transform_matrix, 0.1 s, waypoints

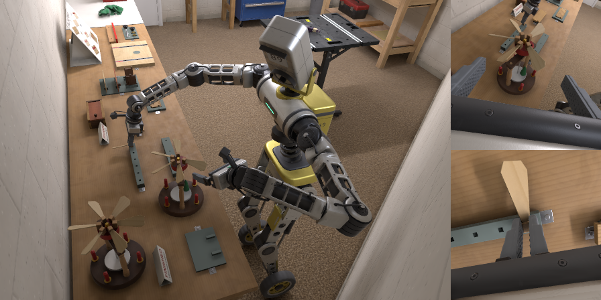R 632 -314 52, 23 1 -97, 3 -100 0, 11. L 404 217 337, 32 -82 -47, -93 -36 0, 110. Base. Camera 636 944 1101, -26 -70 -67, -95 31 5
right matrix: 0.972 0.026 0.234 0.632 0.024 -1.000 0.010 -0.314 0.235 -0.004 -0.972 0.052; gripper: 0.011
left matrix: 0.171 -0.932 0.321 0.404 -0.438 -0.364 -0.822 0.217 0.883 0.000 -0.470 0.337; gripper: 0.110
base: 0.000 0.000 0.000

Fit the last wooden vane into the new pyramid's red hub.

right matrix: 0.972 0.024 0.234 0.631 0.023 -1.000 0.010 -0.311 0.234 -0.005 -0.972 0.080; gripper: 0.000
left matrix: 0.164 -0.934 0.317 0.405 -0.443 -0.357 -0.822 0.217 0.881 -0.005 -0.472 0.336
